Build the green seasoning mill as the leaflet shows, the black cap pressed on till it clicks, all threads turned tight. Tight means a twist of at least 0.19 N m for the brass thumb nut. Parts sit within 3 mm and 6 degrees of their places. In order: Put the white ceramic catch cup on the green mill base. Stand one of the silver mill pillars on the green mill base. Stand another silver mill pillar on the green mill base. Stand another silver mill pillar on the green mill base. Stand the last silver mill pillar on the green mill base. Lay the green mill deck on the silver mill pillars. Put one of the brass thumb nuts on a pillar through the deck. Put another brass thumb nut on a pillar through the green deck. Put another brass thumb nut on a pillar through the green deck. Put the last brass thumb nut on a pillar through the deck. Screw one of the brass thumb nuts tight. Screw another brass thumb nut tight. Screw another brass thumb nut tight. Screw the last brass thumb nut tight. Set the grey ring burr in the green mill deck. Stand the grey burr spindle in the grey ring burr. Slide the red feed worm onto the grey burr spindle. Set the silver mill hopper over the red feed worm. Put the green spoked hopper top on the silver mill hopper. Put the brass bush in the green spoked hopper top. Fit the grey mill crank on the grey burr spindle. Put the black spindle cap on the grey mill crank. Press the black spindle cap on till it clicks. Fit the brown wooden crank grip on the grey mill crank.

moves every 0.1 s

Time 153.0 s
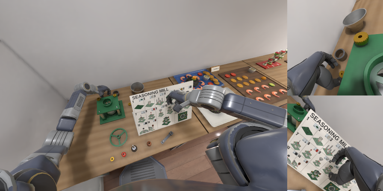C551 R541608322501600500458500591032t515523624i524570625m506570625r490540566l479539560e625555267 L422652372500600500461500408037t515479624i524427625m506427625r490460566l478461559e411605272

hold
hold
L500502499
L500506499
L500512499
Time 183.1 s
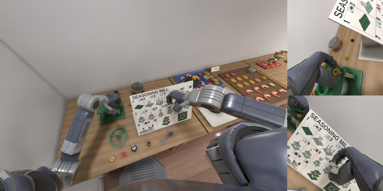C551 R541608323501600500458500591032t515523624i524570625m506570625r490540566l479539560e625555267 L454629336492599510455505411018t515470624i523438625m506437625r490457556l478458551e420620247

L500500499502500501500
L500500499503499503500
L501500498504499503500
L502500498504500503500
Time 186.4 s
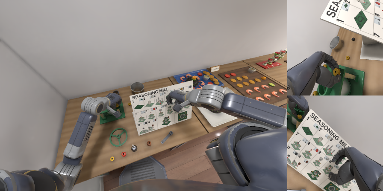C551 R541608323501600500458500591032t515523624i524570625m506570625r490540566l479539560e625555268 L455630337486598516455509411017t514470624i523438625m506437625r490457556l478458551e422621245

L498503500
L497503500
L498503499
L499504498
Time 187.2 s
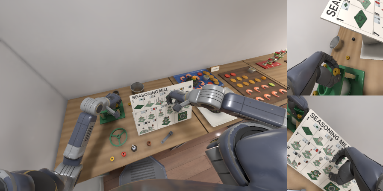C551 R541608323501600500458500591032t515523624i524570625m506570625r490540566l479539560e624555268 L454631336486598517455509411017t515470624i523438625m506437625r490457556l478458551e422622244

hold
L499503499
L499502500
L499502501
L498502501
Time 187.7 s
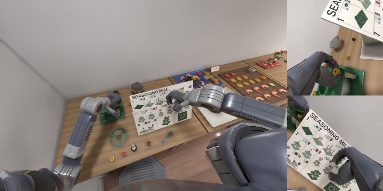C551 R541608323501600500458500591032t515523624i524570625m506570625r490540566l479539560e624555268 L454630337486598517455509411017t515470624i523438625m506437625r490457556l478458551e422622245

hold
L497503500
L497503499
L497502497
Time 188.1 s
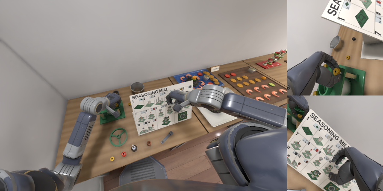C551 R541608323501600500458500591032t515523624i524570625m506570625r490540566l479539560e624555268 L454630337486598517455509411017t515470624i524437625m506437625r490457556l478458551e422622245

L498502496
L499503496
L500503496
L501502497
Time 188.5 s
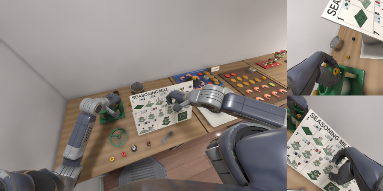C551 R541608323501600500458500591032t515523624i524570625m506570625r490540566l479539560e625555268 L454630336486598517455509411017t515469624i524437625m506436625r490457556l478458551e423622243

L502502497
L502503498
L503503499
hold
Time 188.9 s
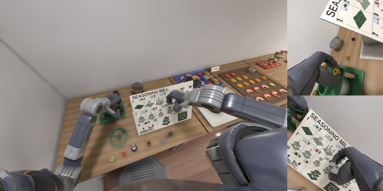C551 R541608323501600500458500591032t515523624i524570625m506570625r490540566l479539560e625555268 L454630336486598517455509411017t515469624i524437625m506436625r490457556l478458551e423622244

L502502500
L502502501
L501503502
L500503502
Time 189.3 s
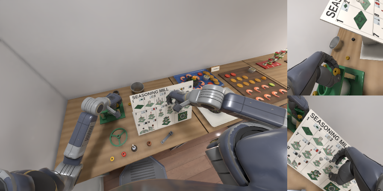C551 R541608323501600500458500591032t515523624i524570625m506570625r490540566l479539560e625555268 L455630336486598517455509411017t515469624i524437625m506437625r490457556l478458551e422622245

L499502501
L498503501
L497503501
L497503500
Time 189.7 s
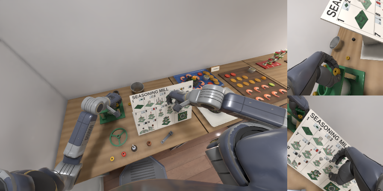C551 R541608323501600500458500591032t515523624i524570625m506570625r490540566l479539560e624555268 L455630337486598517455509411017t515469624i524437625m506437625r490457556l478458551e422621245

L497503499
L498504498
L499505497
hold
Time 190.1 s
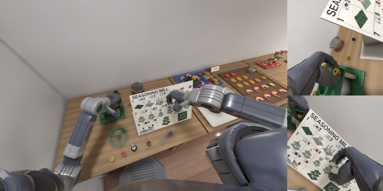C551 R541608323501600500458500591032t515523624i524570625m506570625r490540566l479539560e624555268 L454631337486598517455509411017t515469624i524437625m506437625r490457556l478458551e422622245

L499505499
hold
hold
L499503499
L499502499
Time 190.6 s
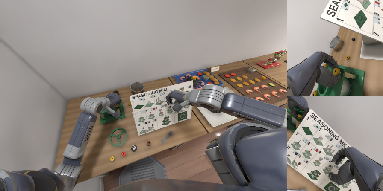C551 R541608323501600500458500591032t515523624i524570625m506570625r490540566l479539560e624555268 L454630336486598517455509411017t515469624i524437625m506437625r490457556l478458551e423622244

L499500499
L499498499
L499497499t501488496m500507497
L499496499
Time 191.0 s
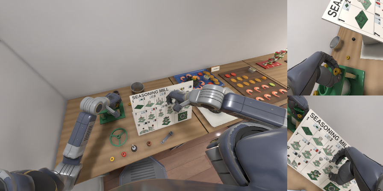C551 R541608323501600500458500591032t515523624i524570625m506570625r490540566l479539560e625555268 L454630336486598516455508411017t516470624i524437625m506437625r490457556l478458551e422622245

L499497498
hold
hold
hold
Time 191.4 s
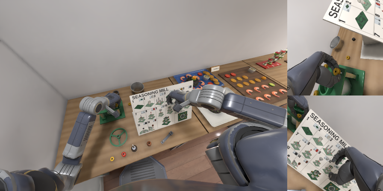C551 R541608323501600500458500591032t515523624i524570625m506570625r490540566l479539560e625555267 L454629336486598516455508411018t516470624i524437625m506437625r490457556l478458551e422621245

L499500499502500501500
L499500498503499502500
L500500498504499502500
L500500498504500502500t499487496m501506498
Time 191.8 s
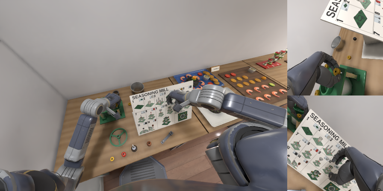C551 R541608323501600500458500591032t515523624i524570625m506570625r490540566l479539560e625555267 L454629336484596520456511411018t516470624i524437625m506437625r490457556l478458551e424623242

L499503498
L499505499501500500500
L500505499
L500505499
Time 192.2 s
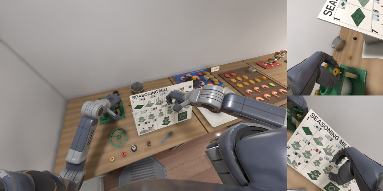C551 R541608323501600500458500591032t515523624i524570625m506570625r490540566l479539560e625555268 L454631336483596522456513411017t513470624i524438624m507436625r490457556l478458551e427624240

Lt503487497
hold
L499504499
hold
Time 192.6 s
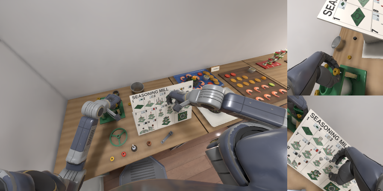C551 R541608323501600500458500591032t515523624i524570625m506570625r490540566l479539560e624555268 L454631336483596522456513411017t513469624i524438624m507436625r490457556l478458551e427624240

hold
L500503499
L499502500
hold
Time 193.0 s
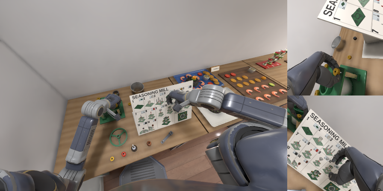C551 R541608323501600500458500591032t515523624i524570625m506570625r490540566l479539560e625555268 L454630336483596522456513411018t514470624i524438624m507436625r490457556l478458551e427624240

L499502500
L498502500t504487497i499505499m499508497
L498502499
L498502498
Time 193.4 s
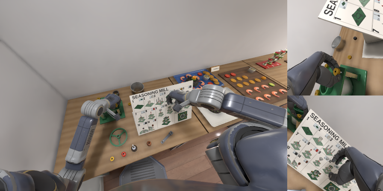C551 R541608323501600500458500591032t515523624i524570625m506570625r490540566l479539560e624555268 L453630336483596522456513411018t515469624i524437625m506437625r490457556l478458551e426624240

hold
L499502497
hold
L500503497
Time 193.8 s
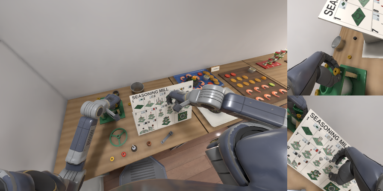C551 R541608323501600500458500591032t515523624i524570625m506570625r490540566l479539560e624555268 L453630336483596522456513411017t516469624i524437625m506437625r490457556l478458551e427624240

L501503497
L502502498
hold
L502503499
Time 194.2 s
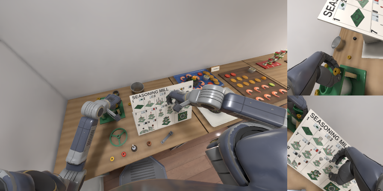C551 R541608323501600500458500591032t515523624i524570625m506570625r490540566l479539560e625555268 L454630336483596522456513411017t516469624i524437625m506437625r490457556l478458551e427624240

L502503500
L501502500
L500502501
hold
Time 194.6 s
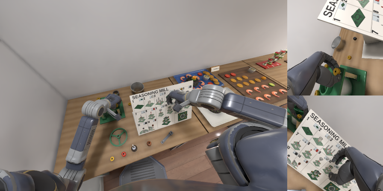C551 R541608323501600500458500591032t515523624i524570625m506570625r490540566l479539560e625555268 L454630336483596522456513411017t516470624i524437625m506437625r490457556l478458551e427624241

L499503501
L498503501
L498502500t501487496i499506498m500507497
L498503499
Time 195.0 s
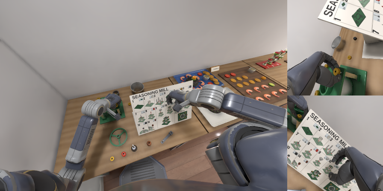C551 R541608323501600500458500591032t515523624i524570625m506570625r490540566l479539560e624555268 L454630337483596522456513411017t516470624i524438625m506437625r490457556l478458551e426623241

hold
L499504498
L500505498
Le500500497
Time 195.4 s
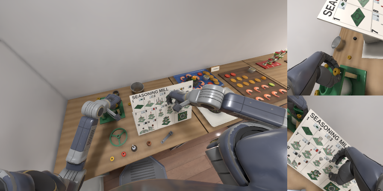C551 R541608323501600500458500591032t515523624i524570625m506570625r490540566l479539560e624555268 L454631336483596522456513411017t515470624i524438625m506437625r490457556l478458551e427624240

hold
hold
hold
L499503499
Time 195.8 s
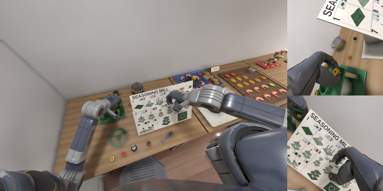C551 R541608323501600500458500591032t515523624i524570625m506570625r490540566l479539560e624555268 L454631336483596522456513411017t515470624i524438625m506437625r490457556l478458551e426624240

L499502500
L499502501
L498502501
L497502500
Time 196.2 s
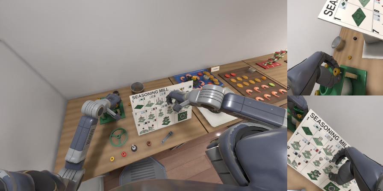C551 R541608323501600500458500591032t515523624i524570625m506570625r490540566l479539560e624555268 L454631336483596522456513411017t515470624i524438625m506437625r490457556l478458551e426623241

hold
L497502499
L497502498
L498502497
